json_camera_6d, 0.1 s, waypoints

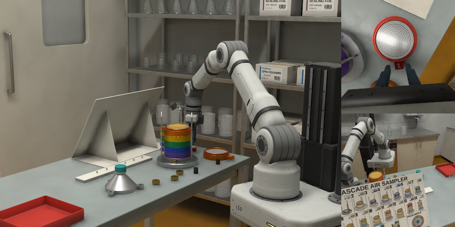R 94 117 2241, -1 98 21, 20 -20 96, 36. Base. Camera 621, 0 -98 -20
{"arm": {"position": [0.094, 0.117, 2.241], "rotation": [-0.979, -0.055, 0.195, 0.202, -0.199, 0.959], "gripper": 0.036}, "base": [0.000, 0.000, 0.000]}

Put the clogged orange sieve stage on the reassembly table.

{"arm": {"position": [0.084, 0.093, 2.236], "rotation": [-0.938, -0.083, 0.336, 0.346, -0.186, 0.920], "gripper": 0.036}, "base": [0.000, 0.000, 0.000]}
